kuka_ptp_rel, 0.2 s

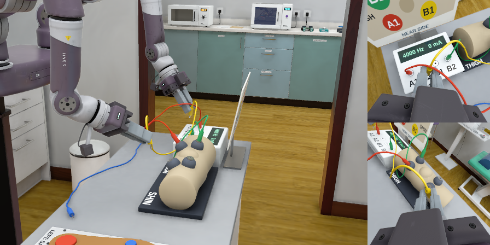R joints 22 59 4 124 -56 -62 -35, 490 -185 964, 68 52 -52, 73 -54 42, 11. L joints 9 54 2 117 -36 -32 -6, 531 194 940, 57 -22 -79, -51 -85 -13, 11. Torso joints 806. Base. Camera 781 -1132 1323, -19 93 -31, 98 20 2

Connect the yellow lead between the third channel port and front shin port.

R: PTP_REL {A1 -0.63, A2 5.29, A3 1.57, A4 -3.82, A5 0.17, A6 -9.46, A7 -0.70}
R: GRIP(0.1)
L: PTP_REL {A1 -1.74, A2 2.30, A3 2.05, A4 -0.92, A5 5.85, A6 -8.85, A7 0.63}
L: GRIP(0.2)
